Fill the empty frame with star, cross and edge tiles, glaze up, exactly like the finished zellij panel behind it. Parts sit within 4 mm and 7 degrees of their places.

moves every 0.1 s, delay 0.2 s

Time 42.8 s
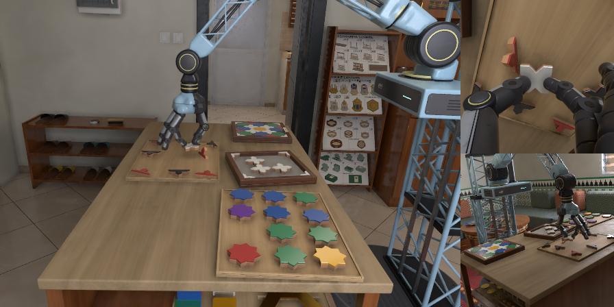C520 R467599554500600500410500457018t500478676i530597675m500519679r470599675e550452551

R551495488500489499500
R553498488500489499500
R554499489500490499500
R554499489500490499500
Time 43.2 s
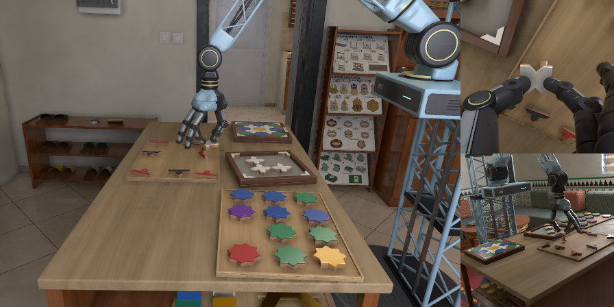C520 R486596549500600500417500445018t500478676i530595676m500519679r470599675e557439551

R554499489500490499500
R553499488500490499500
R553500488500490499500
R553501488500489499500
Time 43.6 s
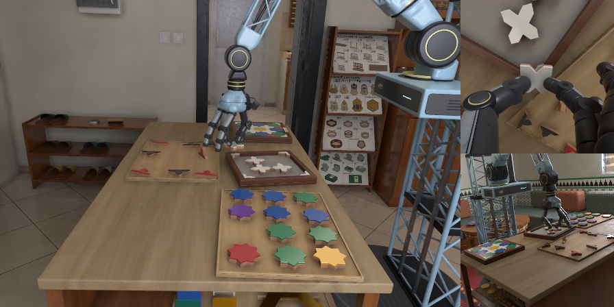C520 R509595545499600500426500433018t500478676i530595676m500519679r470599675e566428550

R553503489500489499500t500514494m500476489
R548506490500490499500t500512495m500479491
R541509492500491499500t500514494m500476489
R529512494500493499500t500516493m500473487
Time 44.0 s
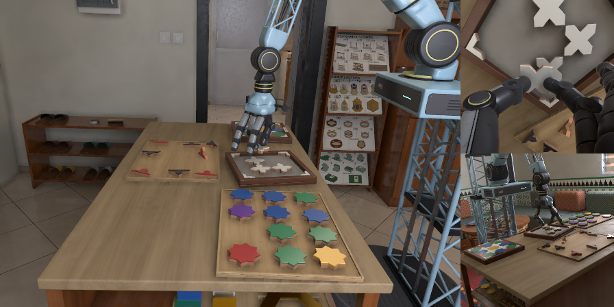C520 R531595540500600500437500422018t500478676i530595676m500519679r470599675e573421547

R518513496500495499500t500512496i500499500m500480492
R509510498t500508497m500486494
hold
hold
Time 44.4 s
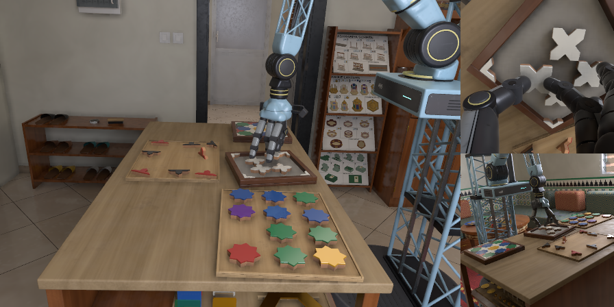C520 R542600538500600500445500417018t500478676i530594676m500519679r470599675e573420544

Ri500501500m500485494
Rt500508497m500486495
R500502500t500506498m500489496
R500504500t500505498i500501500m500491496r500501499
R500507500i500503499m500492497r500502498
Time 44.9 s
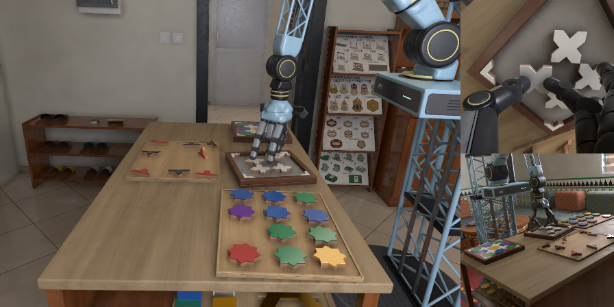C520 R542600538501600500445500417018t500478676i530595676m500519679r470599675e572421544

R500508500t500504499i500506497m500493498r500503498
R501508500i500508496m500494498r500504497
R500508500500500501500t500503499i500508495r500506497
R500508500i500508496r500506496
